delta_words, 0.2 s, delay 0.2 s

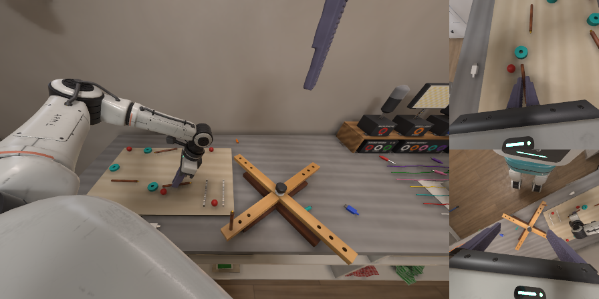R 170 53 165, 0 100 0, -81 0 58, 128. L -200 499 380, -50 86 -7, -15 0 99, 8. Base. Head 36 40. Camera 527, 0 64 76, 100 0 0

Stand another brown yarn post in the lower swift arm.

L right 23 up 33 away 2 tipaway 3 ccw 1 tipright 2 close 8 B500500500
